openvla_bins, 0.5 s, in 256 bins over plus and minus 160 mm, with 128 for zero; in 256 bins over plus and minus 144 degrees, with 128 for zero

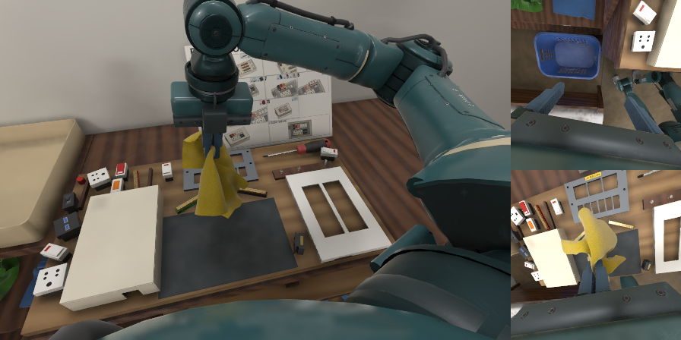R -76 -34 437, -13 65 75, 97 -8 24, 3. L -463 204 287, 1 70 71, 100 -5 4, 110. Base. Head -34 46. Camera 511, 0 -70 -72

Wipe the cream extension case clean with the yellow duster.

35 138 118 129 127 129 0 128 128 128 128 128 128 255 128 128 128 128 128
